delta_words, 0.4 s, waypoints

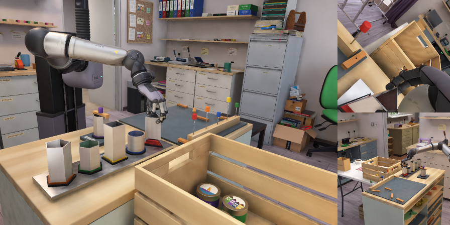R -32 236 721, 0 100 0, 74 0 -67, 31, tips 13 15 104, 21 59 105, 5 58 105, -8 36 47. Base. Camera 340, 1 28 96, 100 -5 0

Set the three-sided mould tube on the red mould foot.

R down 2 tipnear 1 tipleft 1 close 15t500513497i498493498m500494498r500500500 B500500500
